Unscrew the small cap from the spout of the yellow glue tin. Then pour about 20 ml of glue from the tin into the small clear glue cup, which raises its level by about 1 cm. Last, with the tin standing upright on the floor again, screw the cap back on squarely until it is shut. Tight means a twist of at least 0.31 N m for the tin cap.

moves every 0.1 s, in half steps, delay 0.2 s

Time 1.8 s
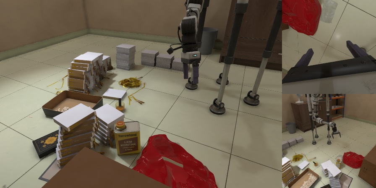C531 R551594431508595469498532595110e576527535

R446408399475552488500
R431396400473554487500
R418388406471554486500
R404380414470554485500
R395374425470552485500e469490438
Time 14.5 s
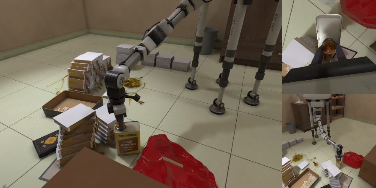C531 R470639411500600500532500405038e515560487

R508532510501480498500
R508532510501472498500
R509532508501466498500
R508532510502462497500
R508532510502456497500
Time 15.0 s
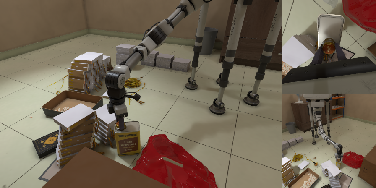C531 R470639411499600499544499410038e515561488

R508534510501448498500
R508534510501444498500e497498498
R508534510502444497500e499496497
R508534510502458497500
R508534510501478498500
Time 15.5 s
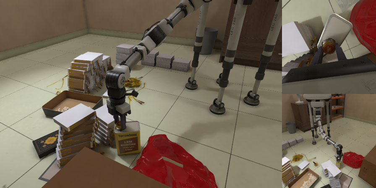C531 R470639411499600499577500436038e514559488

hold
hold
R508530510504484498500
R508528507504468498500
R508524507502450497500
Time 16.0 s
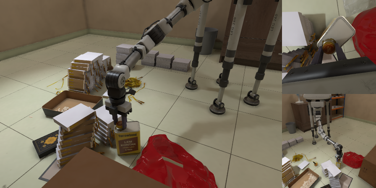C531 R470639411499600499586500449038e514559488

R506522506501436498500
R506518506501420498500
R504516505502408497500
R504514505501402498500
R502512504501400498500e495490497
